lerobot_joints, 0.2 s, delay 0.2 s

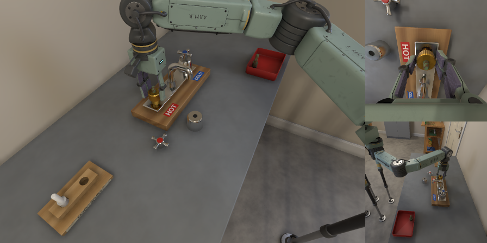R joints 44 96 -83 84 -84 98 -59, 800 -18 841, 0 0 -100, 98 17 0, 46. Torso joints 572. Base. Camera 445 286 1243, 40 -50 -77, -80 -60 -3
{"j1.pos": 44.0, "j2.pos": 96.4, "j3.pos": -82.9, "j4.pos": 83.8, "j5.pos": -84.3, "j6.pos": 97.9, "j7.pos": -59.4, "grip.pos": 38, "t1.pos": 572.5, "forward.pos": 0.0, "left.pos": 0.0, "turn_left.pos": 0.0}

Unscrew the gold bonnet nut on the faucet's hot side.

{"j1.pos": 44.2, "j2.pos": 98.2, "j3.pos": -84.8, "j4.pos": 83.9, "j5.pos": -82.2, "j6.pos": 96.1, "j7.pos": -4.7, "grip.pos": 38, "t1.pos": 572.4, "forward.pos": 0.0, "left.pos": 0.0, "turn_left.pos": 0.0}
